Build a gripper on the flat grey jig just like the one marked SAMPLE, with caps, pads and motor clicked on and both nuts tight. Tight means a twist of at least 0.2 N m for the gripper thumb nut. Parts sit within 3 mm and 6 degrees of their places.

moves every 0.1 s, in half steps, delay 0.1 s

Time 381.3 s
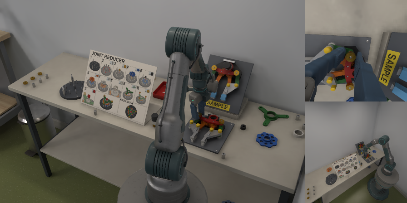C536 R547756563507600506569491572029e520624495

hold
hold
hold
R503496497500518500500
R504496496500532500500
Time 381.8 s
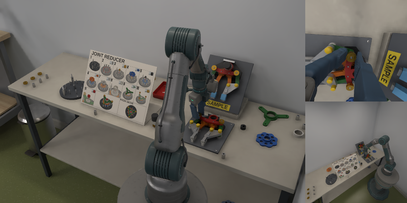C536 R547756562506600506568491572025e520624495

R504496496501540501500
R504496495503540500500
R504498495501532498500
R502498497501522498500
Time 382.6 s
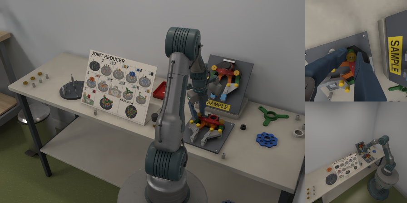C536 R548755561508600503590491543025e520625495

R502498495501524498500
R502498494501534498500
R503498493500540500500
R502498494500538500500
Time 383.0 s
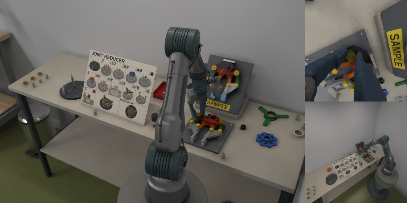C536 R548755561509600502595491528025e519625495

R500498498500488500500
hold
hold
R501498498
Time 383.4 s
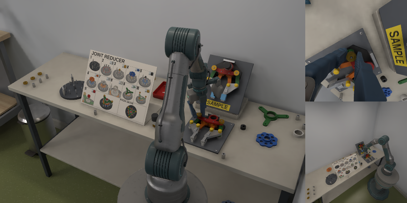C536 R548755561509600502596491526025e519625496

hold
R501498498500506500500
R501498496500518500500
R502500494502530501500
R500498498500494500500
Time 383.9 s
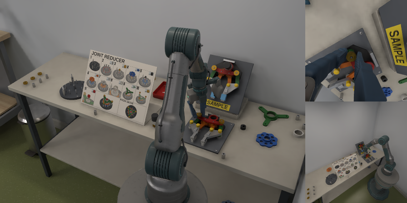C536 R548755561509600501597491522025e519625496

hold
hold
hold
hold
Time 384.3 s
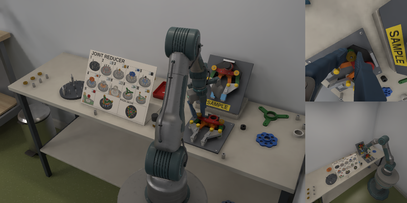C536 R548755561509600501596491525025e520625496

R501498498500500500510
R501498498500500500505
hold
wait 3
R501482496
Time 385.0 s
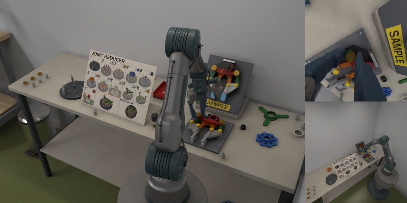C536 R548755561509600501596491525030e520625496

R501468496
R495458497
R485462494500498500514
R464470488499492502500
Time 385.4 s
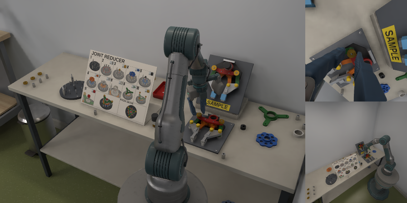C536 R548750561509600501596491525030e518623493

R441478482499486502500
R415486478499480504500
R397494476499476504500
R383498481498470506500
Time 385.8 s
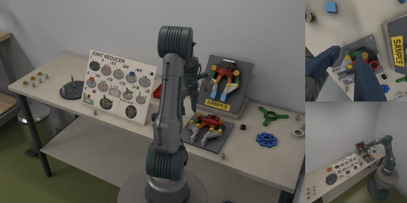C536 R534746557507600502593493536044e513619487

R378498491500468506500
R380498505498466508500
R388498513498466508500
R404498520497470508500
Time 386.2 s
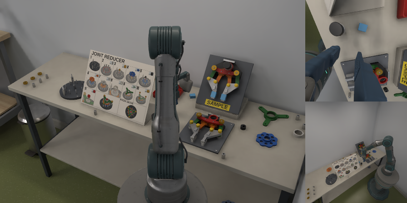C536 R510746556504600502583496556044e505618485

R423498521498476506500
R446498516499482504500
R464498511499488504500
R482498505500494503500
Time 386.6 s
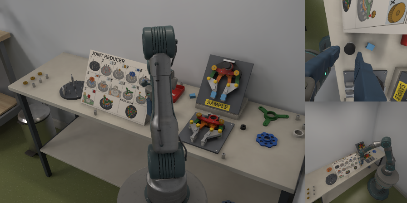C536 R496746560501600500573499569044e500619488

hold
hold
hold
R501512496
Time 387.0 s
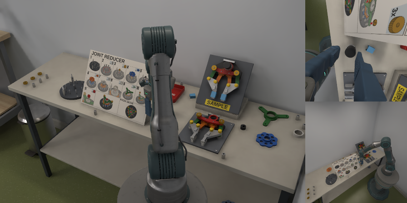C536 R494746561500600501572500570044e499619489

R501526496
R501540499
R500542500500500500500
R499534496
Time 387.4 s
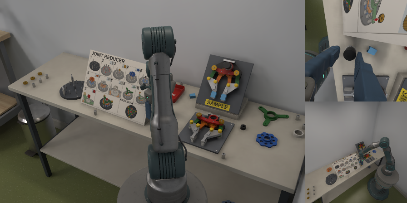C536 R494752561500600500572500570044e499621492

R497520494
R499508496
hold
hold
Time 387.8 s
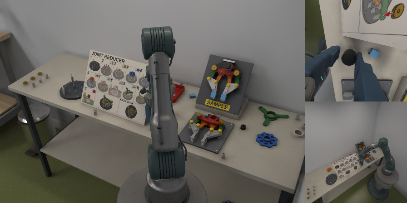C536 R494757561500600500572500570044e498623495

R500498497500500500485
hold
hold
hold
hold
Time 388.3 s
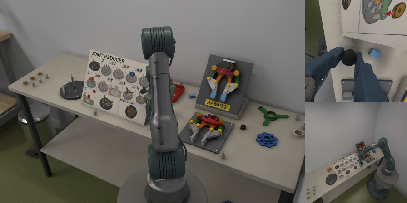C536 R494757561500600500572500570034e498623496

R500498497500500500494
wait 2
R500480497
R501462496500498500500
R506438491500492500500
R516426484500482500500
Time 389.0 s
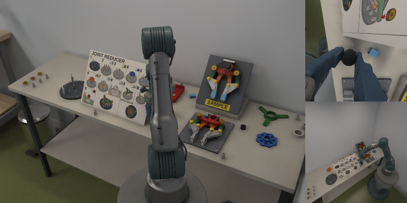C536 R494754561500600500571500570034e499622493

R529428475500464500500
R539444465500448500500
R547466459500440500500
R548482456500438500500
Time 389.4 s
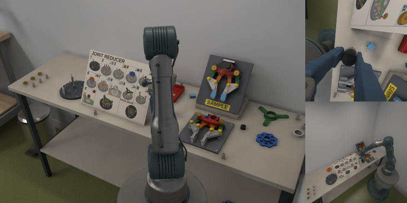C536 R499741556500600500553500585034e501617482

R550492461499436498500
R552494465501436497500
R558496473500436498500
R562496480500436500500
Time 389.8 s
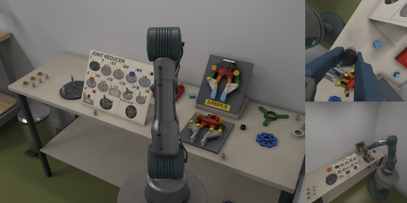C536 R509739549500600501510499599034e504614475

R568498489500436500500
R573498496500436498500
R579498506499436498500
R582496514499436497500
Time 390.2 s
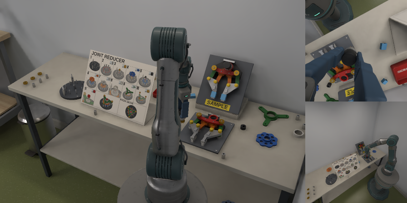C536 R525739547499600501460498592034e509615475

R587496523501436498500
R589498529501436498500
R590500530498436499500
R588502530499440499500
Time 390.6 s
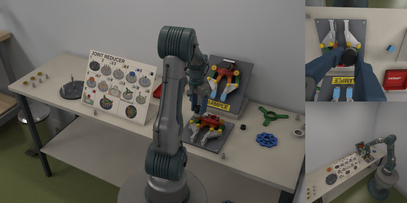C536 R541739551498600501427498568034e515617480

R576508526502448499500
R558512520502460499500
R531516510501476497500
R512518504
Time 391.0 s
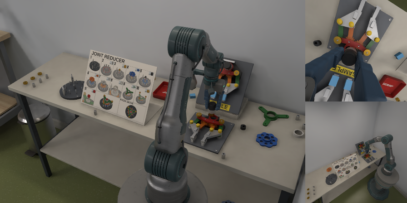C536 R556741557497600500407498537034e523621487

R502510499
R499502498500498500500
hold
R499496498500500500500
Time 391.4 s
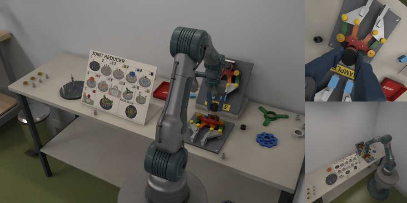C536 R558744558498600500406498533034e524622489

hold
R499500496
R497506497501498497500
R499508496
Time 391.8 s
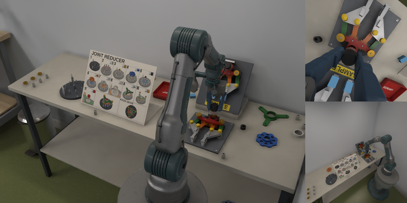C536 R558744558498600500406498533034e524623490

R499508498
R499508498
R499508498
R499506496
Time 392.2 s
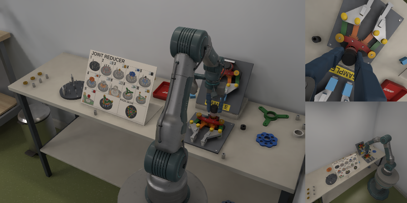C536 R558746558499600500405499532034e524623491

R499506496
R499508498
R499508498
R499508498
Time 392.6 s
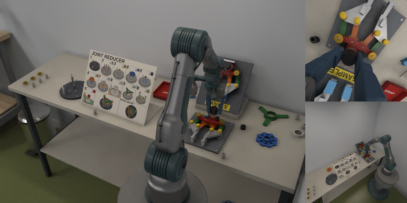C536 R558748557499600500405499532034e525624491

R499506498
R499506498
R499506498
R499508498
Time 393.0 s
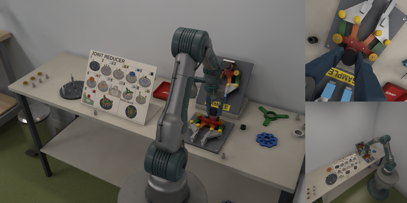C536 R558750557499600500405499532034e525624493

R499508498
R499510498
R499514498
R499518498
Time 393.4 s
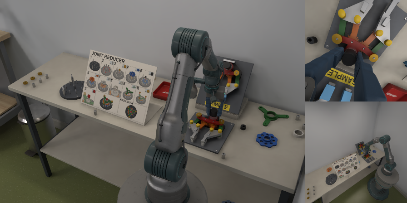C536 R558751557500600500405500532034e526625493

R499496498
hold
hold
hold
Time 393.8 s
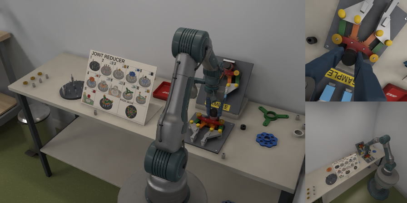C536 R558752557499600500405500532034e526625493

hold
hold
R499494498
hold
R499492496
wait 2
R499494498
R499496498500500500510
R499496498500500500508
hold
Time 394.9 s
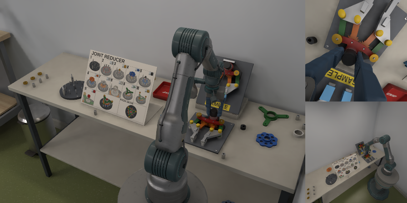C536 R558752557499600500405499532034e526625493

hold
hold
hold
R497486497
R495472497
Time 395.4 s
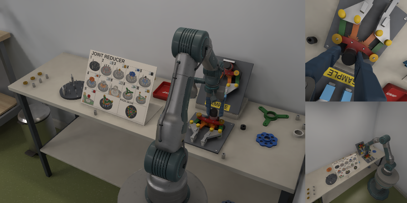C536 R558751557499600500405499532042e526625493

R496452499
R497442499500498500491
R497448499502490499500
R494466496502478499500
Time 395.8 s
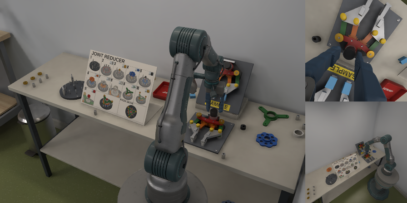C536 R557743558499600500405499532042e523622489

R492484494502460499500
R490494494502446500500
R489498494504442499500
R488498495504442500500
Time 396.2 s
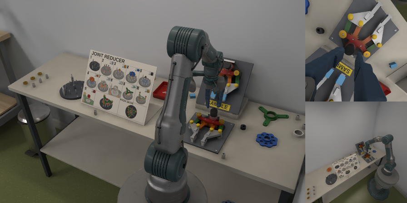C536 R556739557500600502400499506033e521620486

R490498496504454500500
R492498497502468500500
R497498497502484500500
hold
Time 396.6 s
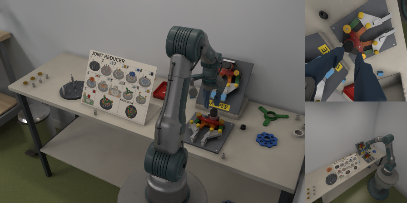C536 R554739557499600504404500473033e521619484

hold
B500501500
B498508500
B494522500
